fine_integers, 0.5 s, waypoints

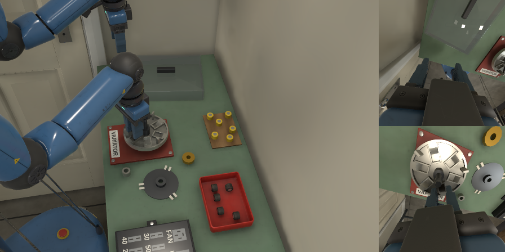R 401 42 80, 0 -1 -100, 37 -93 1, 22. L 430 330 162, 0 0 -100, 0 -100 0, 60. Base. Camera 295 -640 908, 24 60 -76, 94 -33 3
40118,4189,8000,30772,5962,16,2174,42999,33030,16223,-31412,-2,3,6000,0,0,0

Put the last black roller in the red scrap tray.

40153,4164,6592,30884,5983,-32,0,42997,33012,16226,-31417,-2,6,6000,-2,-15,-1
